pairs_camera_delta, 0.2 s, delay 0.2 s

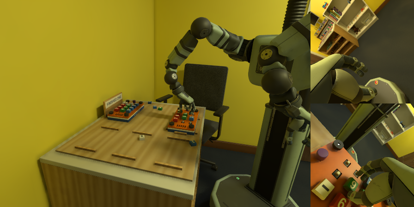R 167 44 966, -6 93 38, 95 17 -27, 34, tips 12 16 104, 20 62 105, 5 62 105, -8 34 53. L 423 113 525, -1 94 33, -100 -1 2, 35, tips 12 -15 104, 20 -63 105, 6 -63 105, -9 -34 56. Base. Camera 433, 0 -94 -33

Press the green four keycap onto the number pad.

R: position x=-27 y=-24 z=+27 rotation rx=-0.3 ry=+13.1 rz=+4.2 grip=-1 thumb thumb_x=+0 thumb_y=+0 thumb_z=+0 index index_x=+0 index_y=+0 index_z=+0 middle middle_x=+0 middle_y=+0 middle_z=+0 ring ring_x=+0 ring_y=+0 ring_z=+1 | L: position x=+0 y=+0 z=-1 grip=+1 thumb thumb_x=+0 thumb_y=+0 thumb_z=+0 index index_x=+0 index_y=+0 index_z=+0 middle middle_x=+0 middle_y=+0 middle_z=+0 ring ring_x=+0 ring_y=+0 ring_z=+0 | base forward=+0 left=+0 turn_left=+0.0
